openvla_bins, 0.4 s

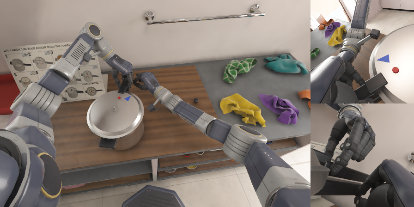R -102 -110 748, -73 -9 68, -22 -91 -36, 0, tips 14 36 124, 18 48 124, 6 44 68, -10 41 61, -21 40 55. L -137 -78 678, -3 73 69, -98 -16 13, 14, tips 16 -25 125, 16 -63 125, 6 -44 63, -10 -43 56, -22 -42 51. Base. Head 12 54. Camera 693, 0 -58 -82

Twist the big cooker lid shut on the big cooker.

128 128 128 128 128 128 0 128 128 128 128 128 128 128 128 128 128 128 128 128 128 128 133 129 127 133 135 135 0 128 128 128 128 128 128 128 128 128 128 128 128 128 128 128 128 128 128 128 128
